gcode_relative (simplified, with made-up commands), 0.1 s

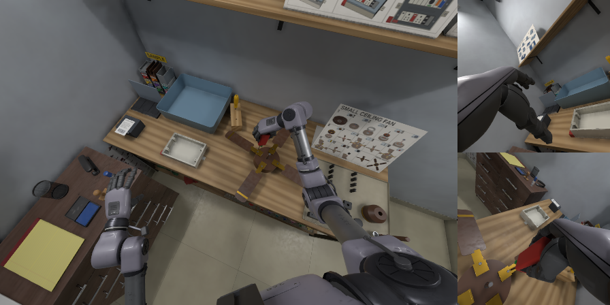R 518 -297 247, 0 -2 -100, 37 93 -2, 35, tips 7 20 124, 22 69 125, 5 72 126, -13 71 122, -32 66 110. L 448 280 328, 70 -12 -71, -70 12 -71, 96, tips 15 12 123, 26 -105 124, 5 -106 125, -16 -106 122, -40 -102 103. Base. Head -18 66. Camera 216 -18 915, 39 -13 -91, -31 -95 0

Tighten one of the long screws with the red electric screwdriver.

T1 G91 G1 X0.0 Y0.0 Z0.0 A0.0 B0.0 C0.0 S20.2
T1 M100 (thumb) -1.7 0.0 -1.1
